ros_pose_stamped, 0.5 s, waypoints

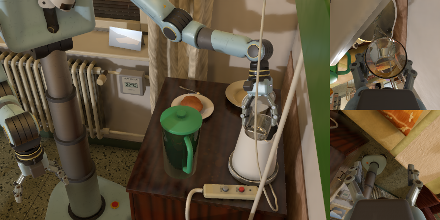R 516 -241 242, 0 0 -100, 0 -100 0, 104. L 672 423 274, 44 -23 -87, 86 40 33, 76. Camera 1264 -321 1075, -65 42 -64, 55 83 -1
right_pose: {position: {x: 0.5158, y: -0.2408, z: 0.2423}, orientation: {x: 1.000, y: 0.000, z: -0.001, w: 0.000}}
right_gripper: {position: 0.1040}
left_pose: {position: {x: 0.6722, y: 0.4233, z: 0.2737}, orientation: {x: 0.549, y: 0.796, z: 0.032, w: 0.252}}
left_gripper: {position: 0.0765}

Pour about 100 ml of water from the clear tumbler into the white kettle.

right_pose: {position: {x: 0.5155, y: -0.2411, z: 0.2424}, orientation: {x: 1.000, y: 0.000, z: 0.000, w: 0.000}}
left_pose: {position: {x: 0.6726, y: 0.4230, z: 0.2741}, orientation: {x: 0.547, y: 0.795, z: 0.029, w: 0.260}}
left_gripper: {position: 0.0622}
